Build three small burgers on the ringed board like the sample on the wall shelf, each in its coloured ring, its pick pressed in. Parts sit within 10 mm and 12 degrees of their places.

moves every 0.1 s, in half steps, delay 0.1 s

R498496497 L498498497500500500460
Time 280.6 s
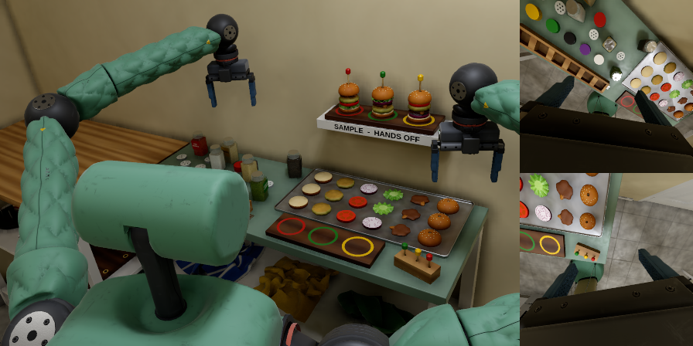C529 R594648479500600500598500479110e644614364 L464630584500600500598500479110e365595506

R503496493500502500500 L506508491500502500460
R513496486500504500500 L518526480500504500463
R520498484500506500500 L534546469500508500500
R525498480500506500500 L546560461500510500500
R530496477500506500500 L553570454500512500500
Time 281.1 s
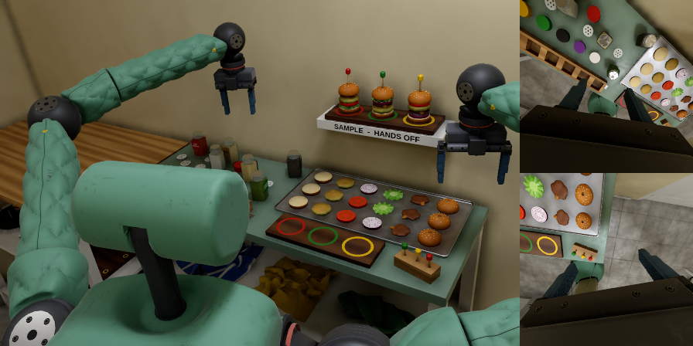C529 R599648475500600500597500475110e645618361 L473641577499600500596501473068e366598508

R536496471500508500500 L555574453500514500500e530532518
R539496468500510500500 L555572453499516498500e531530517
R542496466500512500500 L554574451499518498500
R542496466499512498500 L553570454502518499500
R542496466501512497500 L555574453500518500500
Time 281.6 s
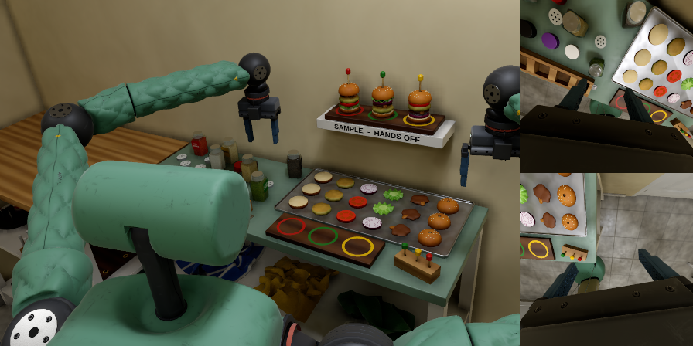C529 R609648468500600500594500466110e647627352 L486659566500600500592500460068e371605511

R542496469502510499500 L553572454499518498500
R539496468500510500500 L553572454499518498500e546534517
R536496471499510498500 L548576457500516500500
R534496472499508498500 L545580459500514500500
R527496476500506500500 L531580471499512498500
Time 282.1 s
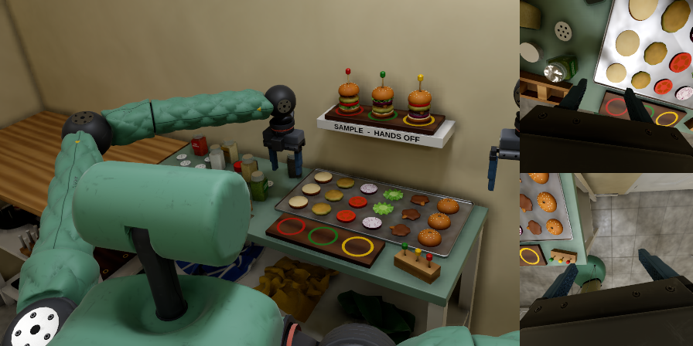C529 R620648460500600500591500458110e647635345 L500680555499600500585500447068e380613515

R521496481500506500500 L519576482501510497500
R516496484500506500500 L509560489502506499500
R515496487 L503544493
R512496489500502500500 L501520497
L499506498
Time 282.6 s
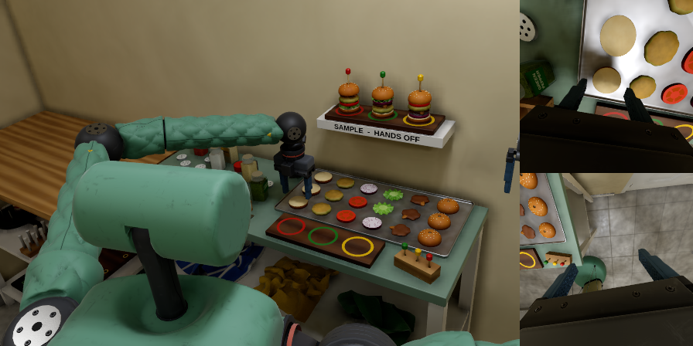C529 R625648457500600500589500455110e647640341 L503695552500600500582500442068e382621517

R498496497
hold
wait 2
L496496498
R495494496 L494494499
R495492496
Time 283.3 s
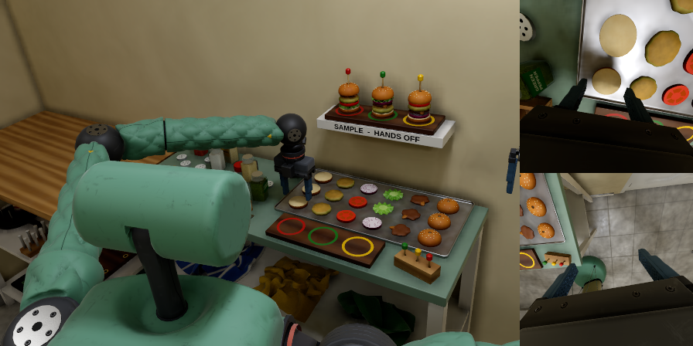C529 R625648456500600500589500454110e647640341 L503695552500600500582500442068e382621517

hold
L498496497
hold
L499498498
L499512498e517508503
L499530498
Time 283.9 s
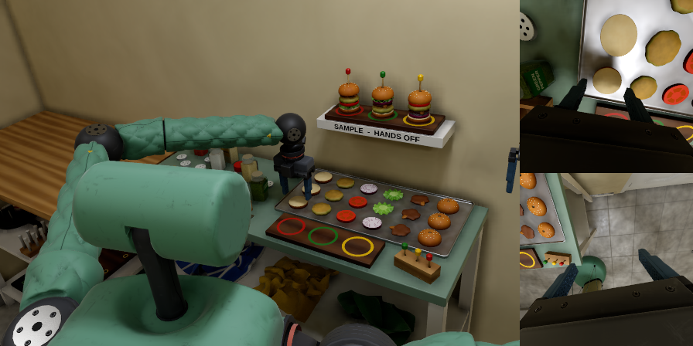C529 R625648456500600500589500454110e647640341 L503696552500600500582500442068e382621517

L500536500
L498532501
L497516499
R496496498
hold
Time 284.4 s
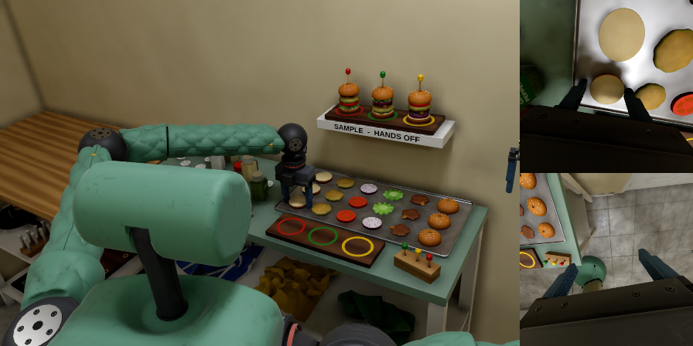C529 R625648456500600500589500454110e647640341 L503702553500600500582500442068e383624518

L498496497500500500477
hold
hold
hold
hold
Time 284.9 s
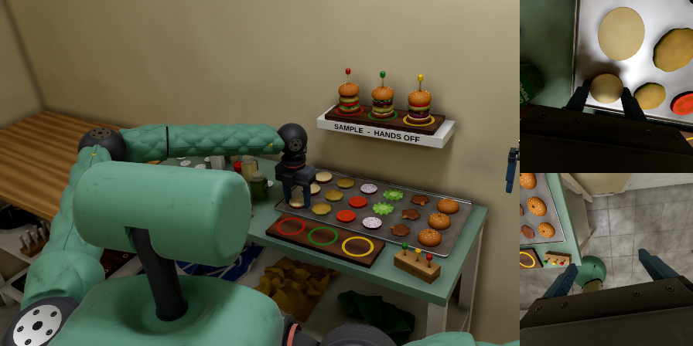C529 R625648456500600500589500454110e647640341 L503702552500600500582500442051e383624518

hold
hold
hold
L497476492
L495456482
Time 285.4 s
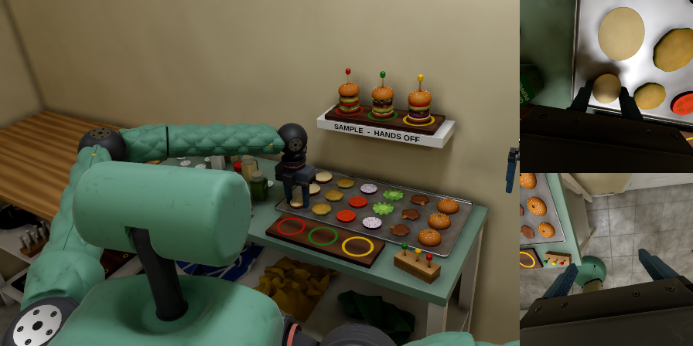C529 R625648456500600500589500454110e647640341 L503701552500600500582500442046e383623518

L487452456
L479468427e481480494
L477486411e477486494
L476496409e481494496
L478504415e486498497
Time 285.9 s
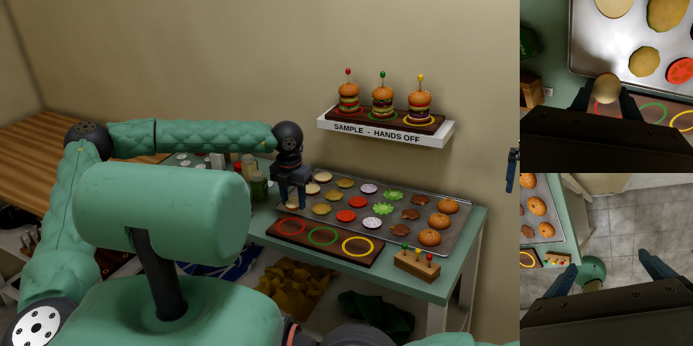C529 R625647456500600500589500454110e647639341 L498694532500600501582500442046e375617515

L481504430e492500498
L486502449e496504501
L489500464e501504502
L494498480
hold
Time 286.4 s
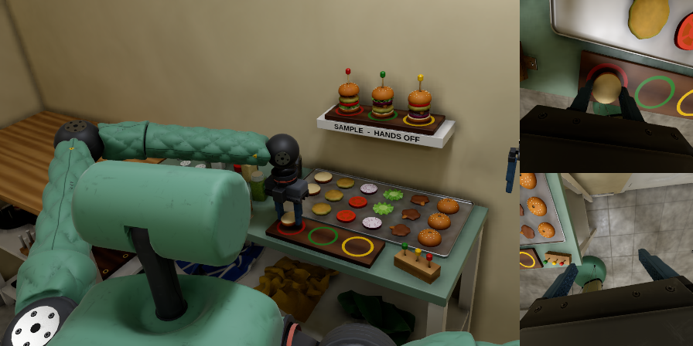C529 R625648456500600500589500454110e647639341 L496695522500600500582500442046e372616515

hold
hold
L497508499
L498518501
L498518501
L497510499500500500522
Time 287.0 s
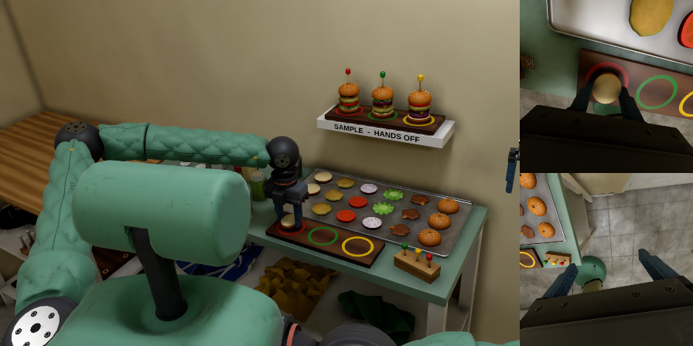C529 R625648456500600500589500454110e647639341 L496698522500600500582500442046e372618515

hold
hold
L499496498
hold
hold
hold
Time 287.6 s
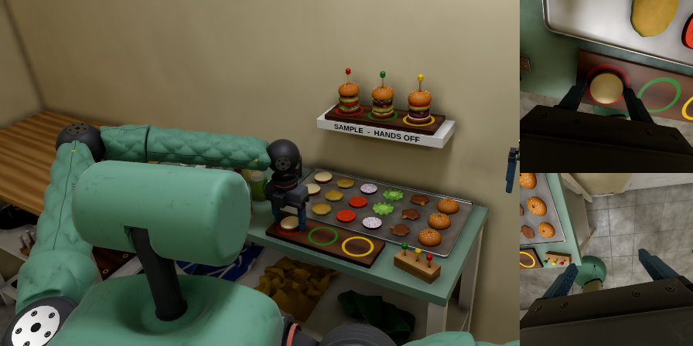C529 R625648456500600500589500454110e647639341 L496699522500600500582500442068e372618515

L501472504
L505446514503500498500
L516442545505500494500e518480497
L527458574510500493500
L535482597512500492500
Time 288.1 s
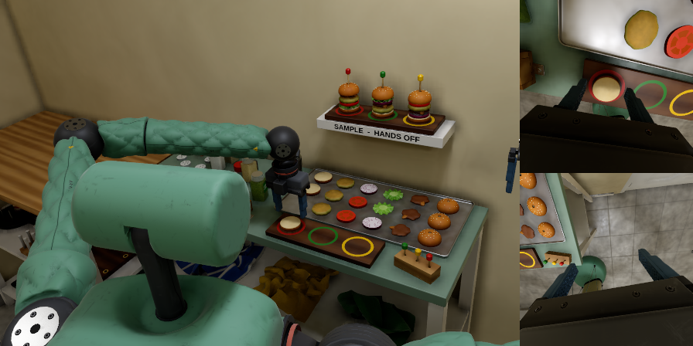C529 R625647456500600500589500454110e647640341 L500689532503600504582500442068e374614514

L539506602513500491500
L538516605513500491500
L539514602513500491500e550528512
L536512594513500491500e551526511
L531510583512500492500e548528510
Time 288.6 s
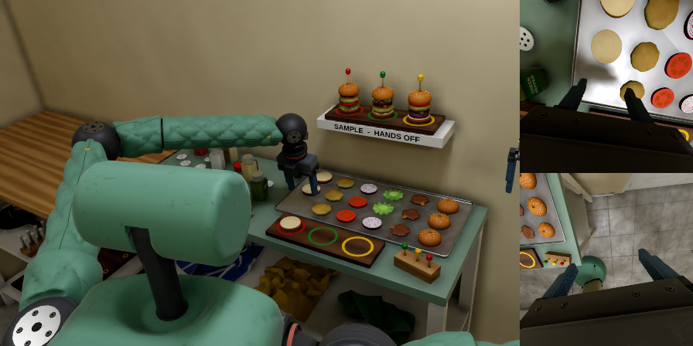C529 R625648456500600500589500454110e647640341 L510692558510599514582500442068e383619517

L520508561e542524508
L514506541
L505502518
L499498506
hold
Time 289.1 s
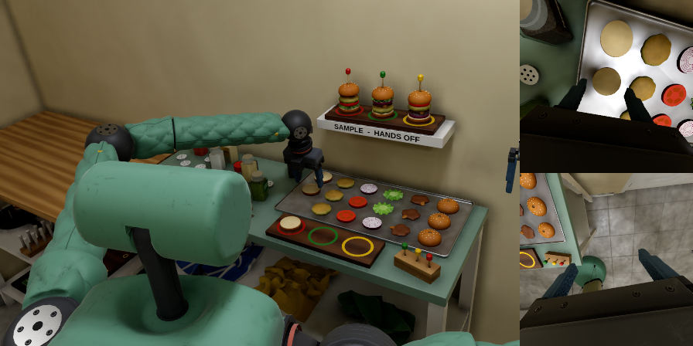C529 R625648456500600500589500454110e647640341 L514694568512598516582500442068e388622518

hold
L501516502
L503534505
L503538505
L502526503
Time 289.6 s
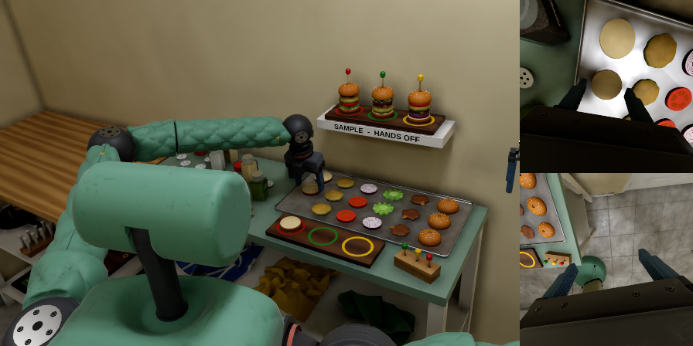C529 R625648456500600500589500454110e647640341 L515700569512598517582500442068e389625518

L500512500
hold
hold
L498496497502500499476
hold
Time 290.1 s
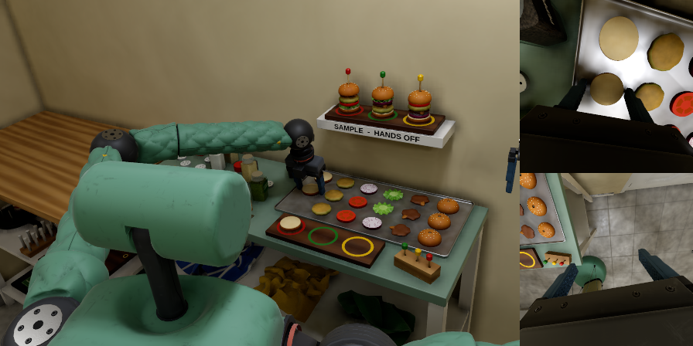C529 R625648456500600500589500454110e647640341 L515702569512598517582500442067e389626518

L497498499500500500500
hold
hold
hold
hold
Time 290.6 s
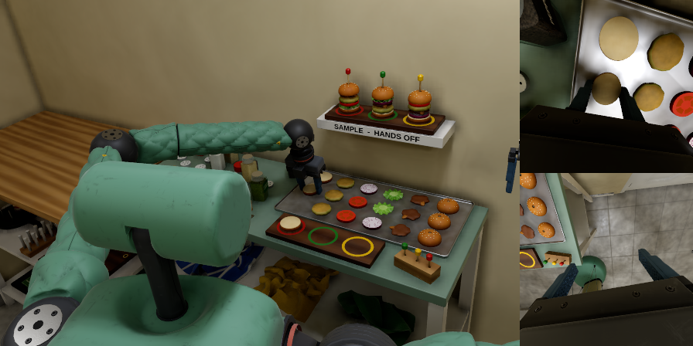C529 R625648456500600500589500454110e647640341 L515702569512598517582500442047e389626518

hold
L499472488
L499450474
L499450442
L501470410
L501486392e499478496
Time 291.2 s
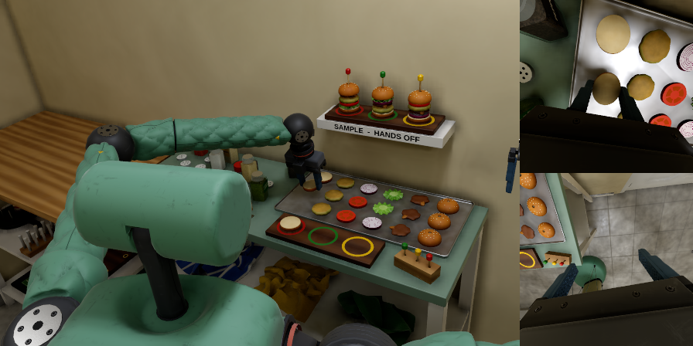C529 R625648456500600500589500454110e647640341 L515694561512598517582500442046e386621517

L503496391
L503500388
L502504387
L502502387
L503500388e519490499
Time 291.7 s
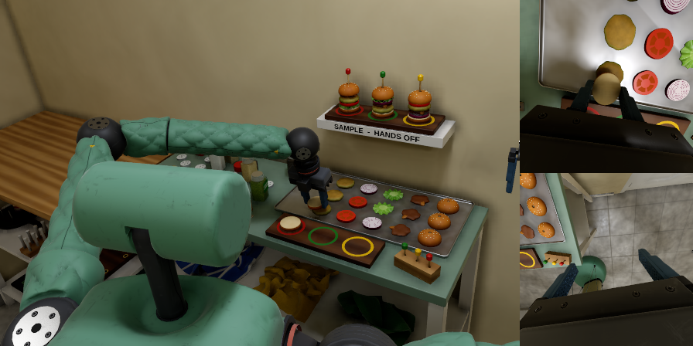C529 R625648456500600500589500454110e647640341 L516694532512598517582500442046e385616516

L502500401e523490499
L501500414e522494500
L499500435
L498498455
L498498480
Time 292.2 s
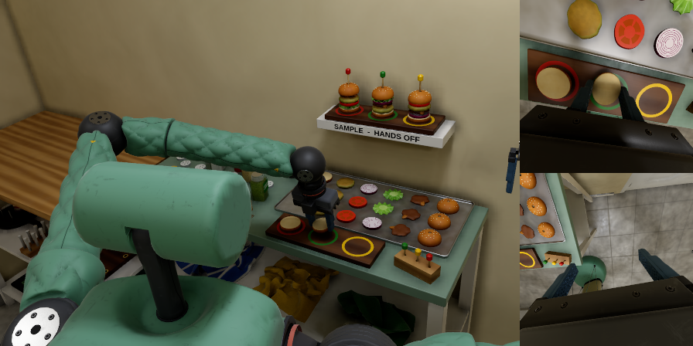C529 R625648456500600500589500454110e647639341 L517695510512598517582500442046e388612515

L499498491
hold
hold
L499506498
L497516499
L497516499
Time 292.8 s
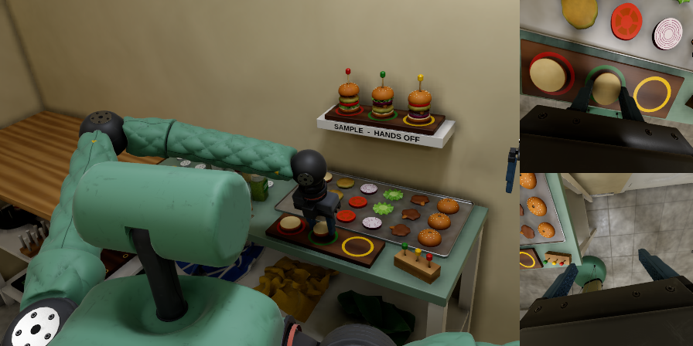C529 R625648456500600500589500454110e647639341 L517697509512598517582500442046e388613516

L497510499500500500522
hold
hold
hold
hold
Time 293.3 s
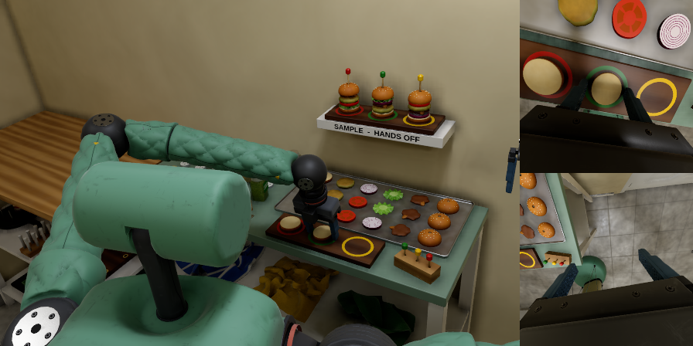C529 R625648456500600500589500454110e647639341 L517699509512598517582500442068e389614516

hold
L498470504502500499500
L500444514503500498500
L503438547507500495500e494480495
L504454580510500493500e493492497
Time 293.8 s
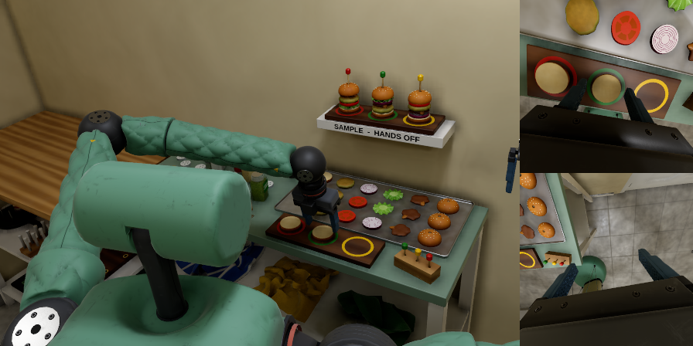C529 R625648456500600500589500454110e647639341 L518691513513597519582500442068e387611515

L507476605513500491500e494508502
L508498614515500490500e500524507
L509510615515500490500e504532509
L509508615516500489500e504534509
L509510615518500488500e506532508
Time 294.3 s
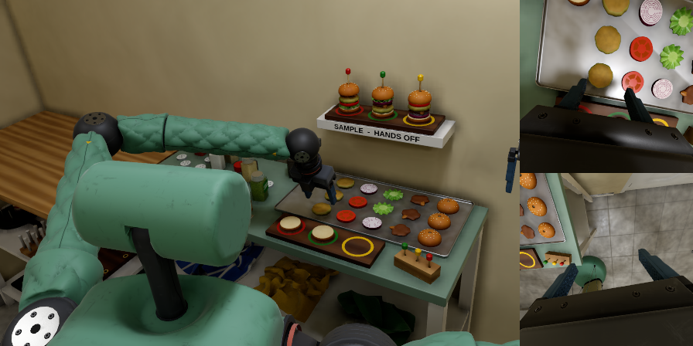C529 R625648456500600500589500454110e647639341 L520689542521593530582500442068e384614516

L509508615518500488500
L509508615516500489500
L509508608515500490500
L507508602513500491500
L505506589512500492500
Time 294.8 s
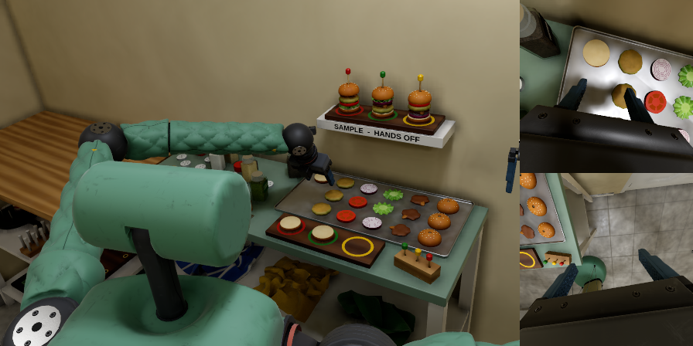C529 R625648456500600500589500454110e647640341 L523692572530586542582500442068e385622517

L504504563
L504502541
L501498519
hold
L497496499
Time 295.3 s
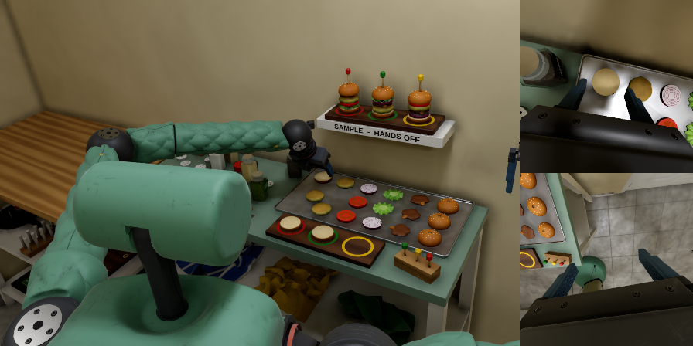C529 R625648456500600500589500454110e647640341 L524693582531584544582500442068e387625518

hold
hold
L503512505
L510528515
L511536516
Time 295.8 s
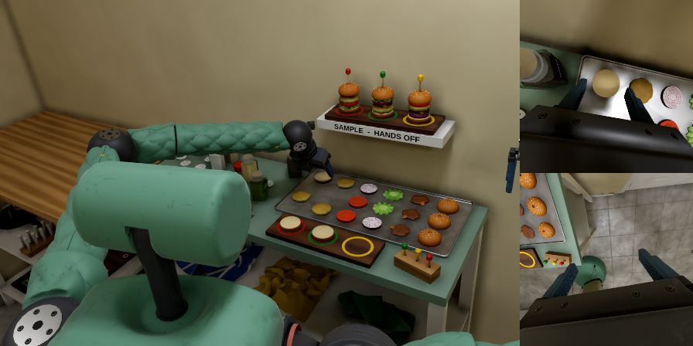C529 R625648456500600500589500454110e647640341 L526698584531584544582500442068e389627519

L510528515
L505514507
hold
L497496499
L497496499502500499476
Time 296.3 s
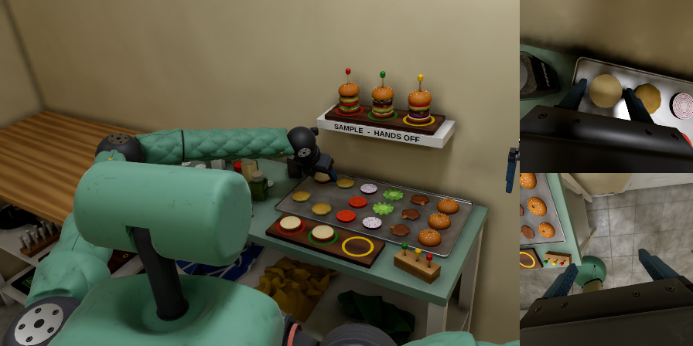C529 R625648456500600500589500454110e647640341 L527701586531584544582500442068e392630519

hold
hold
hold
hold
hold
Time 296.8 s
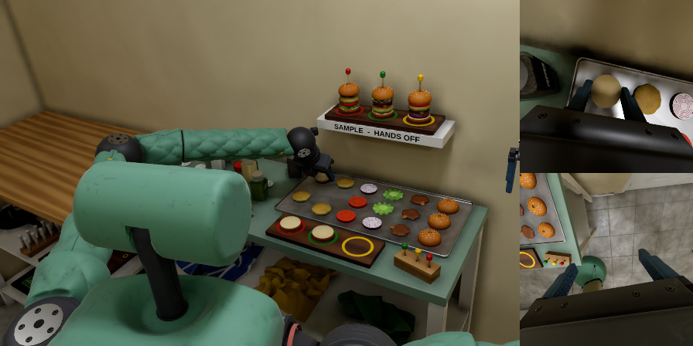C529 R625648456500600500589500454110e647640341 L527701586532584545582500442050e392630519

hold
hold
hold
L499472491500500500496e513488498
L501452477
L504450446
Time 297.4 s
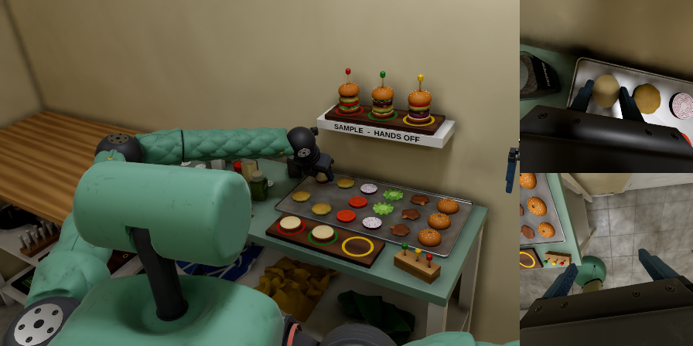C529 R625648456500600500589500454110e647640341 L527696584531584545582500442046e391626518

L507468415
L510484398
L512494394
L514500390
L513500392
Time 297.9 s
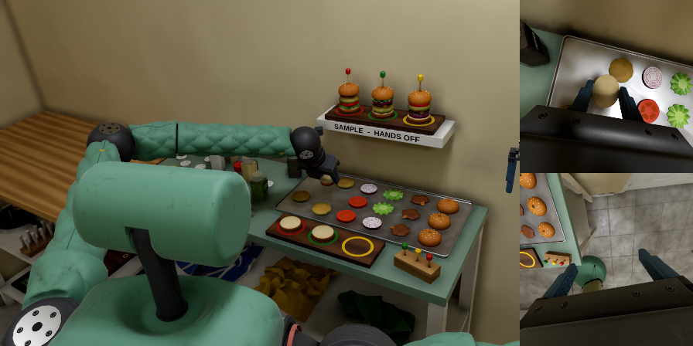C529 R625648456500600500589500454110e647640341 L530693562531584545582500442045e390620517

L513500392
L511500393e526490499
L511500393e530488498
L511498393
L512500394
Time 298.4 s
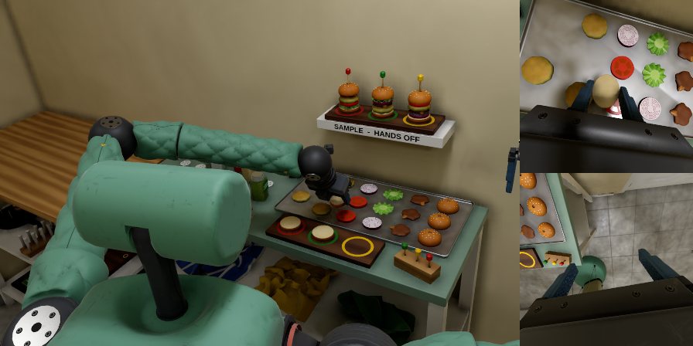C529 R625648456500600500589500454110e647639341 L533693534532584545582500442045e394616516

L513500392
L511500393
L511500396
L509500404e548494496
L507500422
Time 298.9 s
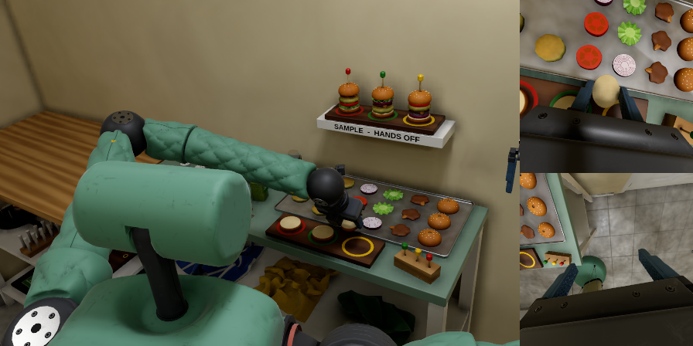C529 R625648456500600500589500454110e647639341 L537694506532584545582500442045e403613515

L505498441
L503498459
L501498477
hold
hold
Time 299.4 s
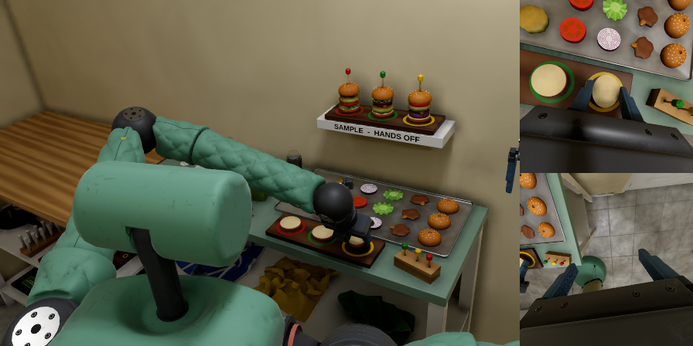C529 R625648456500600500589500454110e647639342 L538694495531584545582500442045e408612515

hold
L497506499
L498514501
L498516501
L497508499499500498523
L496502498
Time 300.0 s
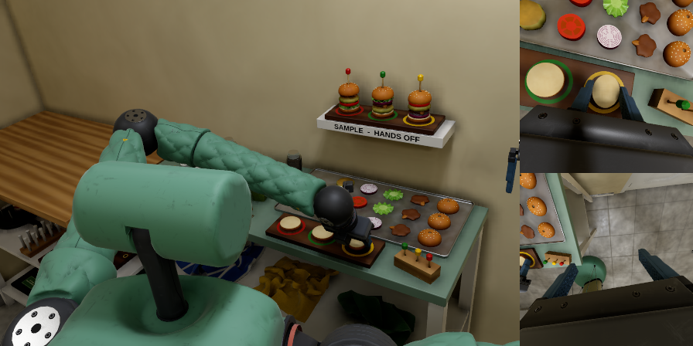C529 R625648456500600500589500454110e647639341 L538697495531584545582500442045e408614515

L496498498500500500500
hold
hold
hold
hold
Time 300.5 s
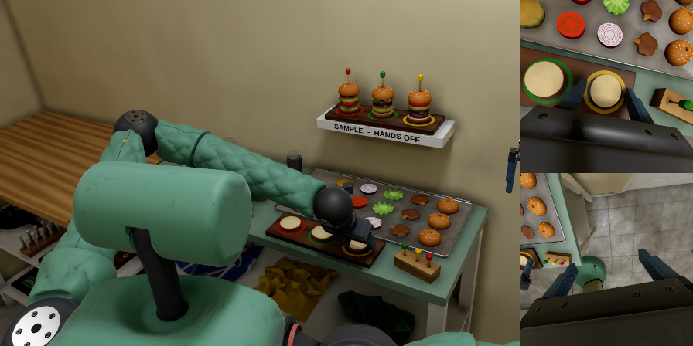C529 R625648456500600500589500454110e647639341 L538698495532584544582500442068e408614515

hold
L502474506498500501500
L510454518497500502500
L525456543490500507500
L539476568484500511500
L548496584479500515500
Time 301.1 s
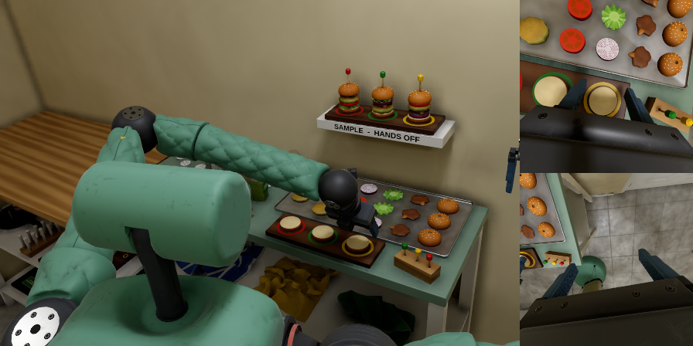C529 R625647456500600500589500454110e647639341 L543691504527588538582500442068e410612515

L552506586479500515500
L551508584479500515500
L548506581479500515500
L543506573484500511500
L537504564488500508500
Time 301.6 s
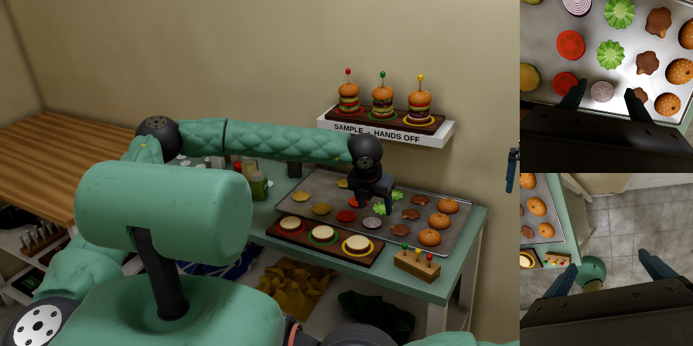C529 R625648456500600500589500454110e647639341 L557693526514597520582500442068e423621515

L526502548493500505500
L517500532
L507498514
L501496504
hold
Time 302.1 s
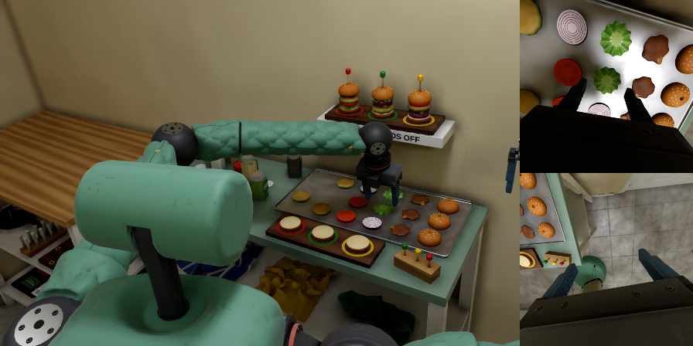C529 R625648456500600500589500454110e647639341 L562694534512598517582500442068e429624514

hold
L501516502
L503534505
L503538505
L502526503
hold
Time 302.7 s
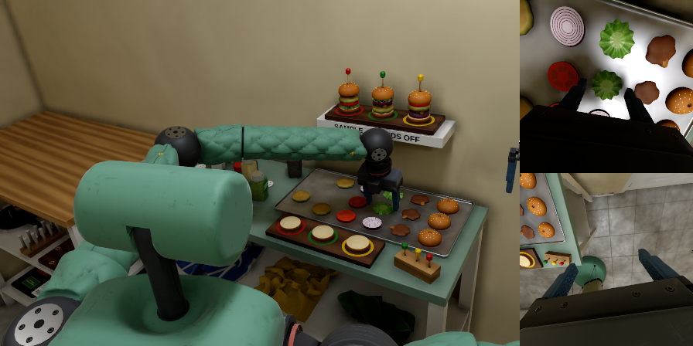C529 R625648456500600500589500454110e647639341 L563701535512598517582500442068e430628514

L496500498
L496496498
L497498499500500500479
hold
hold
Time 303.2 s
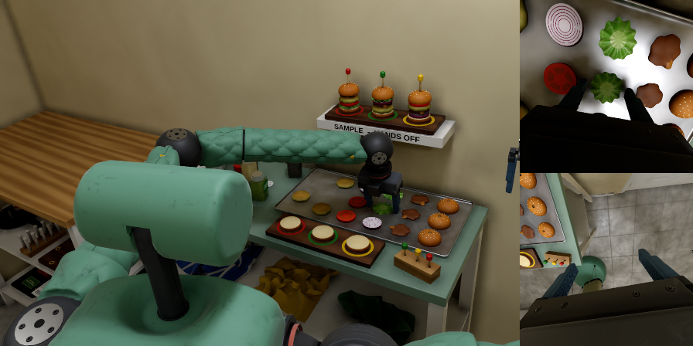C529 R625648456500600500589500454110e647639341 L563702535512598517582500442056e430629514

hold
hold
hold
L484478494500500500496
L465464492
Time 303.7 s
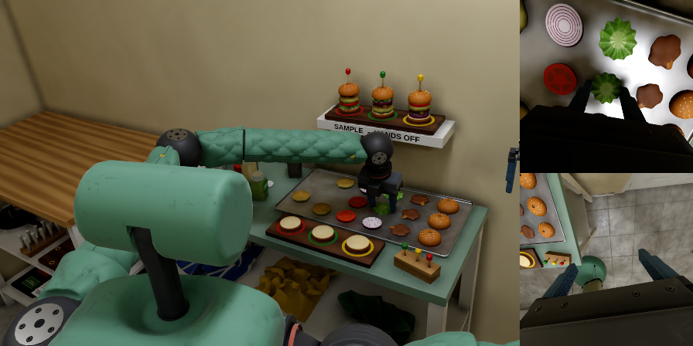C529 R625648456500600500589500454110e647639341 L562701535512598517582500442050e429628514

L438462487e454478507
L415476483
L401482480
L399490480
L396490479
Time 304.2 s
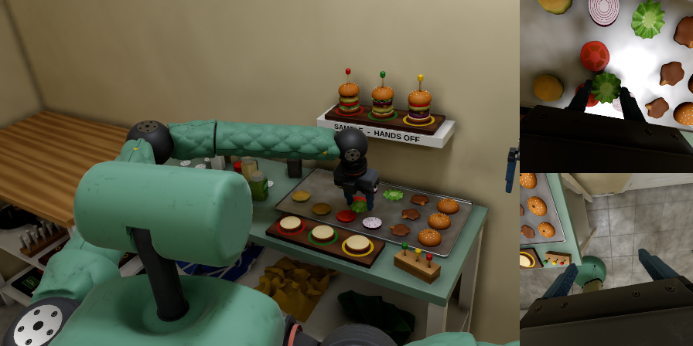C529 R624647456500600500589500454110e647639341 L541695531513598517582500442050e408622517

L396490479
L398490478e415492500
L398490478e413492497
L399490480e416498495
L401490480e417500492
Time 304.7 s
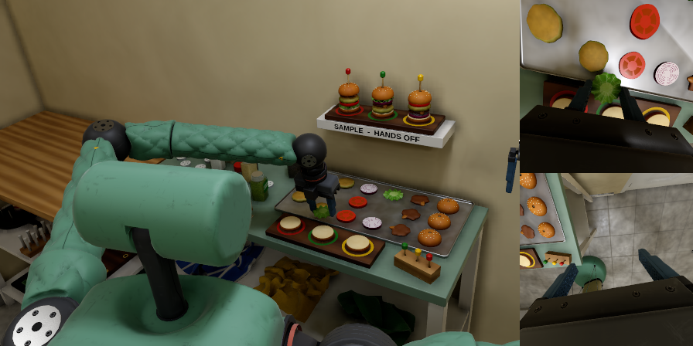C529 R625648456500600500589500454110e647639341 L514693526512598517582500442050e382618516

L414490484e430498490
L427492485
L443494488
L461494493
L481496496
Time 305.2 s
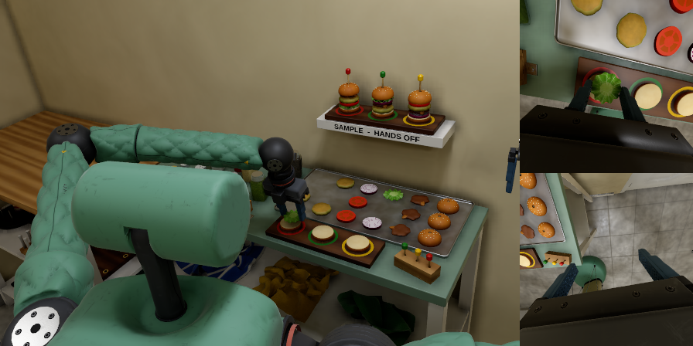C529 R625648456500600500589500454110e647640341 L497692523512598517582500442050e366617514

hold
hold
hold
L498506497
L498514497
L497516499
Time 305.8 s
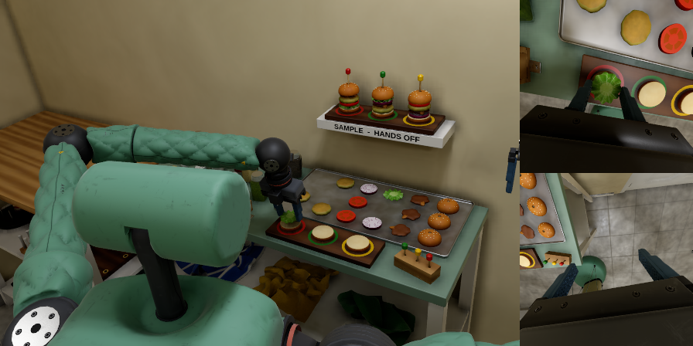C529 R625648456500600500589500454110e647640341 L497693523512598517582500442050e365618514

L497508499500498500518
hold
L498500497
hold
hold
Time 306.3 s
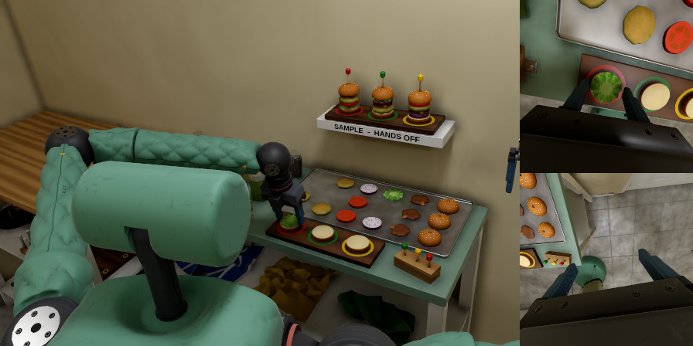C529 R625648456500600500589500454110e647640341 L497695523512598517582500443068e365619514

hold
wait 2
L499474506500496500500
L501454516499490498500
L506456533496480501500
L508476543493470500500
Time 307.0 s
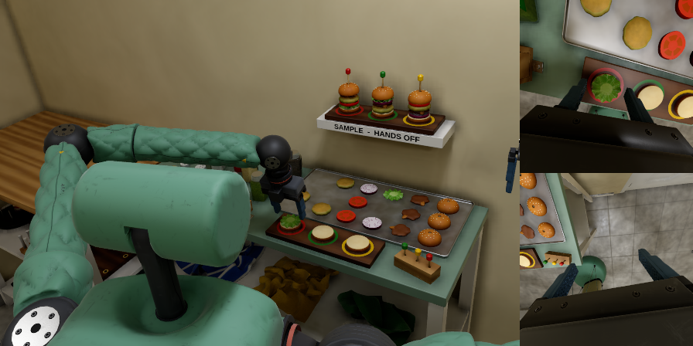C529 R625647456500600500589500454110e647640341 L498688528510598516588499452068e366617514

L510492546493464500500e535502508
L509502545493464500500e537504508
L507504541491464501500e537506508
L504506538491464501500
L507506539494464502500
